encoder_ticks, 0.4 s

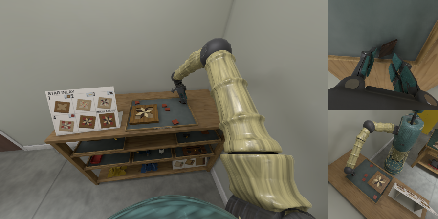R joints 120 19 6 66 141 67 -52, 880 -499 45, -20 -32 -92, 86 -51 -1, 44. Torso joints 612. Camera 132 -30 612, 74 -27 -62, -34 -94 0
3408,2264,2111,2794,3654,2810,1452,44,612

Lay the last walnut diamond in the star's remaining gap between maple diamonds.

3403,2265,2113,2794,3652,2806,1454,44,612
